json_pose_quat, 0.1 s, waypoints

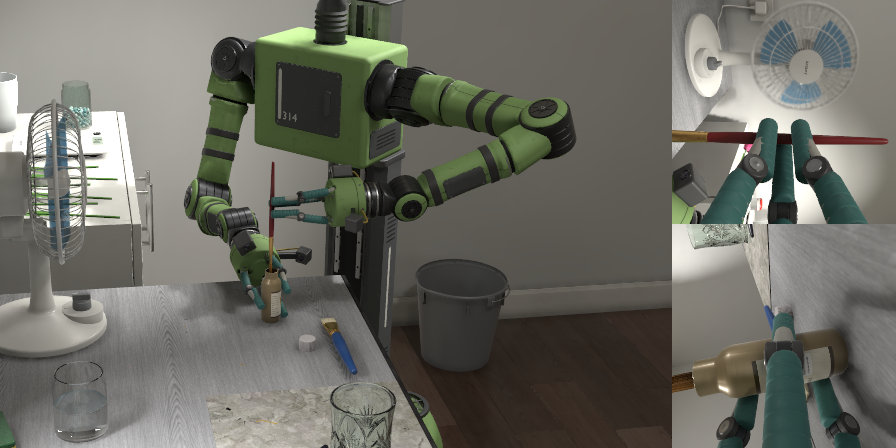R 486 183 38, 56 79 -24, 29 -46 -84, 46. L 485 182 215, 73 -68 0, 33 35 87, 13. Camera 1935 1196 895, -79 -49 -37, -54 84 4
{"right": {"position": [0.486, 0.183, 0.038], "rotation": [0.519, -0.787, 0.034, -0.332], "gripper": 0.046}, "left": {"position": [0.485, 0.182, 0.215], "rotation": [0.697, 0.558, 0.437, 0.110], "gripper": 0.013}}

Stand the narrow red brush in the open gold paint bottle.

{"right": {"position": [0.485, 0.183, 0.038], "rotation": [0.518, -0.788, 0.035, -0.329], "gripper": 0.034}, "left": {"position": [0.486, 0.182, 0.148], "rotation": [0.690, 0.563, 0.440, 0.114], "gripper": 0.000}}
